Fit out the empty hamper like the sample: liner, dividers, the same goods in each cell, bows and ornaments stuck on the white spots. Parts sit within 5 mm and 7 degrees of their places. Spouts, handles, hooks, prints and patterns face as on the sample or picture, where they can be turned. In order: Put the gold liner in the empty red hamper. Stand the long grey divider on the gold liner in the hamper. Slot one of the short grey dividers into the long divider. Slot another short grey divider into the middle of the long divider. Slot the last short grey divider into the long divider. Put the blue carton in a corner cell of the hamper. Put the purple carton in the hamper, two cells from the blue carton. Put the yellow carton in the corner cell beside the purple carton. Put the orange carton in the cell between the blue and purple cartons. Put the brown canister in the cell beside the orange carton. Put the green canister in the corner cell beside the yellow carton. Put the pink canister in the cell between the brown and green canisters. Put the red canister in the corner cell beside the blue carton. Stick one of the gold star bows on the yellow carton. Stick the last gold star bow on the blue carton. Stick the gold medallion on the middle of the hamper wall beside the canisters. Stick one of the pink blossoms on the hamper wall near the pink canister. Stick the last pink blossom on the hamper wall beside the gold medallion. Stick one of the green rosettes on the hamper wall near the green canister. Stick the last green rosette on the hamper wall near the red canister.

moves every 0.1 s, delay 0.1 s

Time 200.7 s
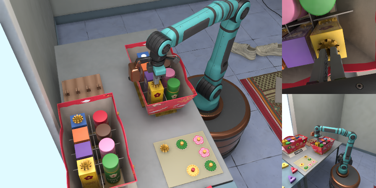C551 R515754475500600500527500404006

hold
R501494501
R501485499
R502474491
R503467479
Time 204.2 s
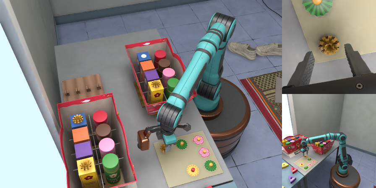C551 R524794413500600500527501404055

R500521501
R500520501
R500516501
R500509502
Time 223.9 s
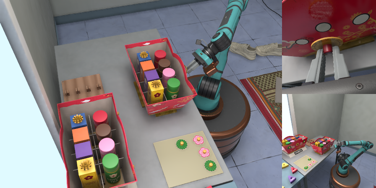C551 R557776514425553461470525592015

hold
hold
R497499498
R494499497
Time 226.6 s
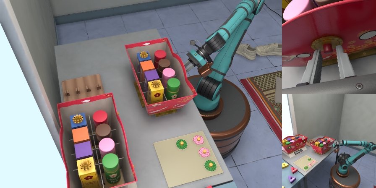C551 R551774512425553461470525592026

R523496495
R522497491
R521498483
R520499475
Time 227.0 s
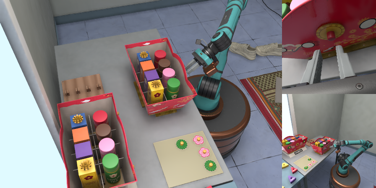C551 R558773511425553461470525592026

R519500469
R519501463
R520502453
R522503442500500498500
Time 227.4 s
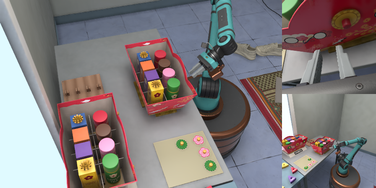C551 R564773502425553461470526592026

R522505433502500495500
R521507429504499489504
R520510428509497478500
R520512428513496469500
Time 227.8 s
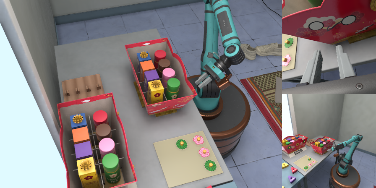C551 R570775482429559462472525593030

R518512428516495461500
R517512428517494458500
R513511430517494457500
R511510432517494457500
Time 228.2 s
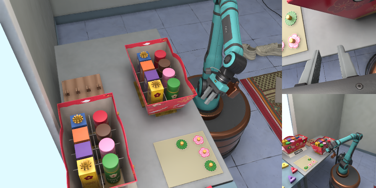C551 R575779459460588472476520595030

R507509434517495458500
R504508436517495459500
R499507438517495459500
R495506440517495460500
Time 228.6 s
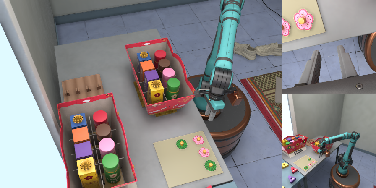C551 R577782438505599489478512597030

R491505443517495460500
R486506445517495460500
R482509448516495463500
R479514451513496468500
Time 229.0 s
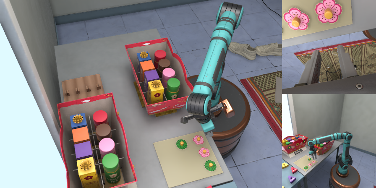C551 R574784420546588508477504597030

R482518460510497477500
R491520475
R498517489503499494500
hold
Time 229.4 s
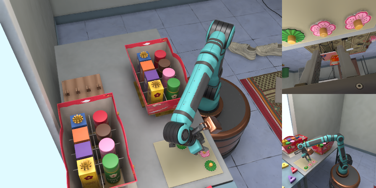C551 R569790407566573518474500597030

hold
hold
hold
hold
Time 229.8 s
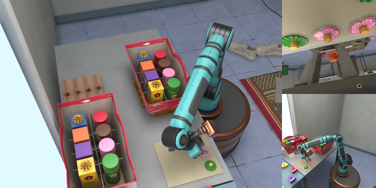C551 R569792407567572518474500596030

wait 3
R501498503
hold
hold
R500498502
hold
hold
R503505502500500500495
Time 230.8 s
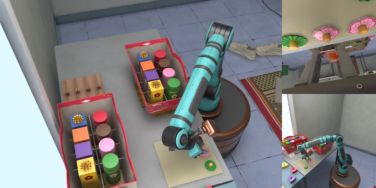C551 R569792407567572518474500596030

R506512503
R508518504
R508519504
R506514503
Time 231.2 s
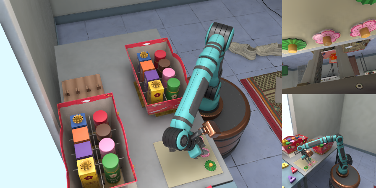C551 R571796408567572518474500596025

hold
hold
R500499501500500500490
hold
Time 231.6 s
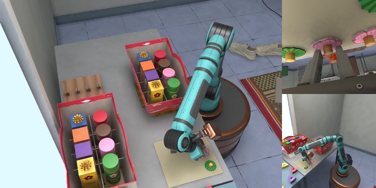C551 R572799408567572518474500596025

hold
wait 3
R500491501
R501481502499500501500
R502467507498500504500
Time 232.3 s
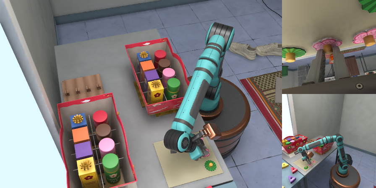C551 R572798408567572519474500596015

R504459514497500509500
R508461529495500519500
R511469544492500529500
R512481558489500537500
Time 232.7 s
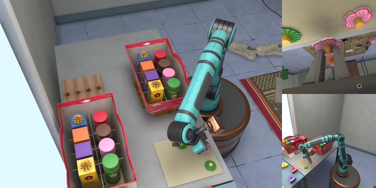C551 R573787413558580516474500596015

R509491565488500542500
R504497569487500544500
R498500570487500545500
R493499571487499545500
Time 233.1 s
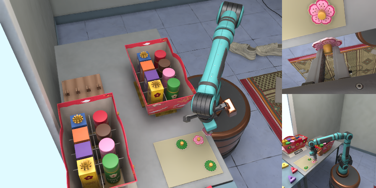C551 R576784432518598505474500597015

R489498571487499545500
R485496571488499544500
R482495571487500544500
R479493571487500544500
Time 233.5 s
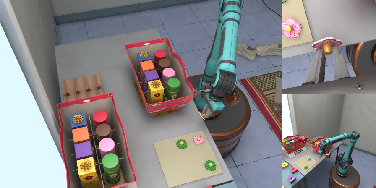C551 R573784454470595492473500596015

R477492571487500544500
R476490571489500541500
R476490569490500535500
R477492566493500525500
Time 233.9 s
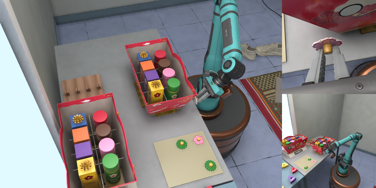C551 R566782477431570481473500596015

R478495560
R482497544
R485499528500501502500
hold
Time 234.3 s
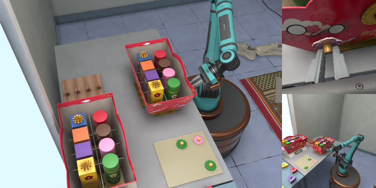C551 R559780495420556477473501596015

R495500504
hold
hold
hold
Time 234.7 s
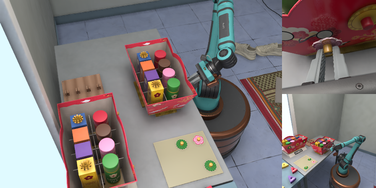C551 R557781497420556478473500596015

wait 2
R501500498
R501500497
hold
R501500498
hold
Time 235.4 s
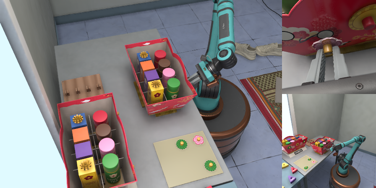C551 R557781496420556478474500596015

hold
R497499499
R494498498
R491498497
R489497496
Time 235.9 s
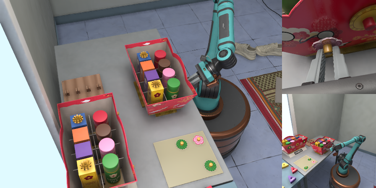C551 R556781496420556478474500596015

R489497496
R490497496
R493498497
hold
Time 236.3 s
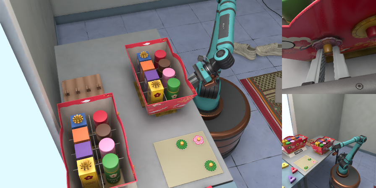C551 R552780495420556478474500596015

hold
hold
R500500500500500500510
R499500499
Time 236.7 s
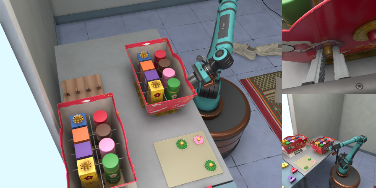C551 R552780494420556478474500596017

hold
R500499499
hold
hold
hold
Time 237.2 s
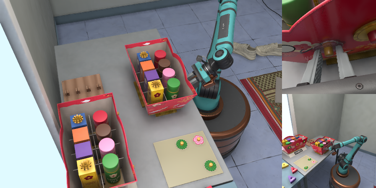C551 R552780494420556478474500596025

hold
R507498502
R516496504
R529494503
R538492500
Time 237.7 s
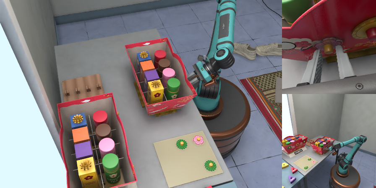C551 R555779495420556478474500596025

R543491493
R547492478500500499500
R547493462501500496500
R544497446505500485500
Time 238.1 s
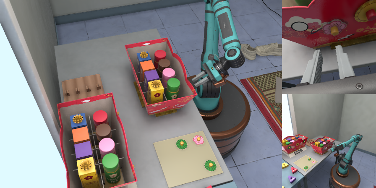C551 R569776491421557478474501596025

R539502437508500474504
R531505434511500463500
R524507433512500457500
R515507433513500453500
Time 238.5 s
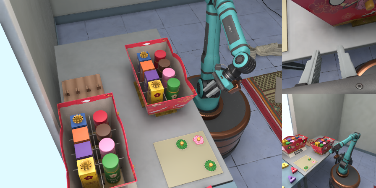C551 R580778471443581485474499597029

R507507432513500452500
R498507433512500452500
R491507436512500452500
R484507440512500453500
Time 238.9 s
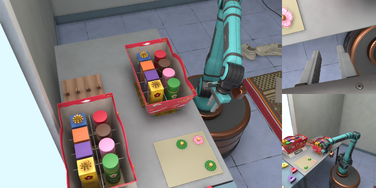C551 R580780451491600499474499596029

R478507444512500453500
R473508449513500453500
R469510453512500454500
R467515458511500459500
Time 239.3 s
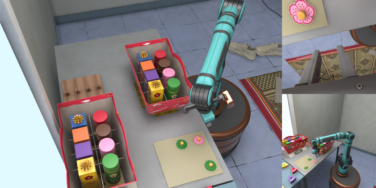C551 R573783433541590512473500596029

R468520465509500466500
R479523477506500478500
R491522488504500488500
R500515497
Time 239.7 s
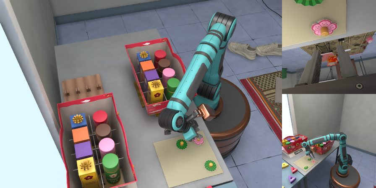C551 R564790424566573518473500596029

hold
hold
hold
hold
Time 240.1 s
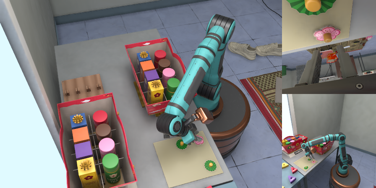C551 R565792423567572519473500596029

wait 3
R500498503
hold
hold
R500498502
hold
hold
R503505502500500500495
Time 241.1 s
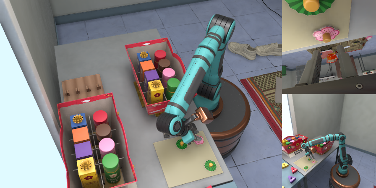C551 R565792424567572519473500596029

R506512503
R508518504
R508519504
R506514503
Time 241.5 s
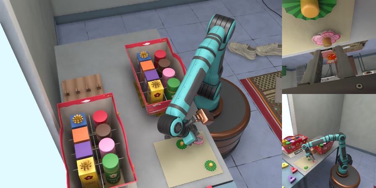C551 R566796424567572519473500596024

hold
hold
R501499501499500500491
hold
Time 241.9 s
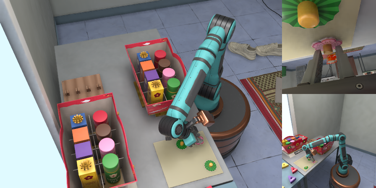C551 R567799425567572519473500596021

hold
hold
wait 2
R500490501
R500480501500500501500
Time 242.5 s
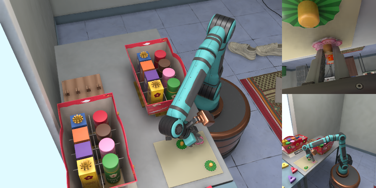C551 R567798425567572518473500596015

R500461502499500503500
R500446503498500507500
R504438511496500515500
R509438520494500522500
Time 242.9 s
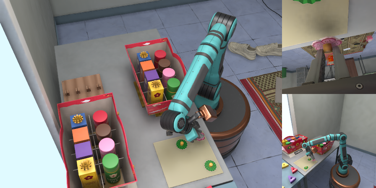C551 R567785425562576517473500596015

R517450536492500528500
R520464550491500532500
R519481562490500533500
R514492569490500534500
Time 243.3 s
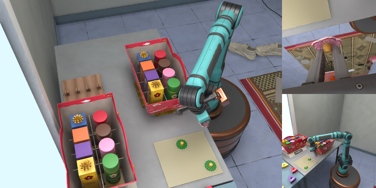C551 R573772438535593510473499596015

R507501572490500534500
R501505573490500534500
R495508574490500534500
R490508575490500534500
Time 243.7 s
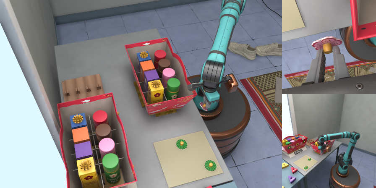C551 R574773460499600500474500597015

R486508575490500534500
R483507574490500534500
R480506573491500534500
R478506572491500535500
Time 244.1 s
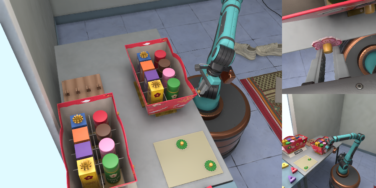C551 R570776484463592489474500596015

R476505572491500535500
R475505572491500534500
R474505572491500531500
R475505569492500527500
